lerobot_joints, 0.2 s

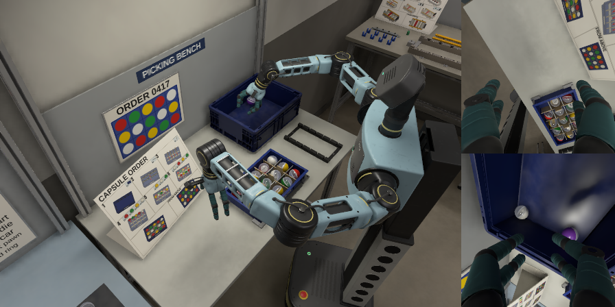R joints 91 65 -92 92 -96 63 35, 592 -335 182, 43 12 -90, -90 14 -41, 42, tips 18 -29 131, 19 29 131, -19 29 131, -19 -29 131. L joints 107 43 -101 78 -78 93 -16, 550 254 250, 0 0 -100, 64 -77 0, 112, tips 19 66 131, 19 -66 131, -19 -66 131, -19 66 131. Torso joints 760. Base. Camera 311 874 1160, 19 -66 -72, -96 -28 0
{"right_j1.pos": 90.9, "right_j2.pos": 65.2, "right_j3.pos": -92.4, "right_j4.pos": 92.2, "right_j5.pos": -95.7, "right_j6.pos": 62.6, "right_j7.pos": 35.3, "right_grip.pos": 37, "right_thumb_x.pos": 18.3, "right_thumb_y.pos": -29.0, "right_thumb_z.pos": 131.4, "right_index_x.pos": 18.6, "right_index_y.pos": 28.9, "right_index_z.pos": 130.6, "right_middle_x.pos": -18.6, "right_middle_y.pos": 29.2, "right_middle_z.pos": 131.4, "right_ring_x.pos": -18.6, "right_ring_y.pos": -29.0, "right_ring_z.pos": 130.6, "left_j1.pos": 107.1, "left_j2.pos": 43.1, "left_j3.pos": -100.8, "left_j4.pos": 78.3, "left_j5.pos": -78.2, "left_j6.pos": 93.4, "left_j7.pos": -16.0, "left_grip.pos": 100, "left_thumb_x.pos": 18.5, "left_thumb_y.pos": 65.8, "left_thumb_z.pos": 130.9, "left_index_x.pos": 18.6, "left_index_y.pos": -66.0, "left_index_z.pos": 131.0, "left_middle_x.pos": -18.6, "left_middle_y.pos": -65.7, "left_middle_z.pos": 130.9, "left_ring_x.pos": -18.6, "left_ring_y.pos": 66.2, "left_ring_z.pos": 131.0, "t1.pos": 759.9, "forward.pos": 0.0, "left.pos": 0.0, "turn_left.pos": 0.0}

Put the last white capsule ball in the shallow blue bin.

{"right_j1.pos": 87.1, "right_j2.pos": 60.6, "right_j3.pos": -92.6, "right_j4.pos": 81.1, "right_j5.pos": -97.6, "right_j6.pos": 55.5, "right_j7.pos": 40.2, "right_grip.pos": 37, "right_thumb_x.pos": 18.2, "right_thumb_y.pos": -28.9, "right_thumb_z.pos": 131.5, "right_index_x.pos": 18.6, "right_index_y.pos": 28.6, "right_index_z.pos": 130.6, "right_middle_x.pos": -18.6, "right_middle_y.pos": 29.1, "right_middle_z.pos": 131.5, "right_ring_x.pos": -18.6, "right_ring_y.pos": -28.4, "right_ring_z.pos": 130.6, "left_j1.pos": 107.1, "left_j2.pos": 43.0, "left_j3.pos": -100.9, "left_j4.pos": 78.2, "left_j5.pos": -78.1, "left_j6.pos": 93.4, "left_j7.pos": -16.0, "left_grip.pos": 100, "left_thumb_x.pos": 18.5, "left_thumb_y.pos": 65.8, "left_thumb_z.pos": 130.9, "left_index_x.pos": 18.6, "left_index_y.pos": -66.3, "left_index_z.pos": 130.8, "left_middle_x.pos": -18.6, "left_middle_y.pos": -65.5, "left_middle_z.pos": 131.2, "left_ring_x.pos": -18.6, "left_ring_y.pos": 66.4, "left_ring_z.pos": 131.0, "t1.pos": 759.9, "forward.pos": 0.0, "left.pos": -0.1, "turn_left.pos": 0.0}
